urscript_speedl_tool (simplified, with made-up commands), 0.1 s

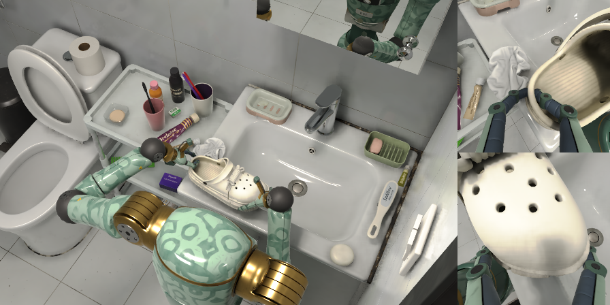R 55 1296 700, -33 82 46, 81 0 59, 83, tips 0 -53 95, 0 52 94. L -114 1277 819, 62 73 27, 40 0 -92, 3, tips 0 4 95, 0 -10 97. Camera 2164, -1 83 55, 100 2 0

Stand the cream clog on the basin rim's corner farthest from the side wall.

right: speedl(in_tool([0.087, -0.106, 0.082, -0.02, 0.01, 0.04]), a=5)
right: rq_move(13)
right: set_thumb([0.000, 0.000, 0.000])
right: set_index([0.000, 0.000, 0.000])
left: speedl(in_tool([-0.104, -0.089, -0.072, 0.00, 0.00, 0.00]), a=5)
left: rq_move(255)
left: set_thumb([0.000, 0.000, 0.000])
left: set_index([0.000, 0.000, 0.000])
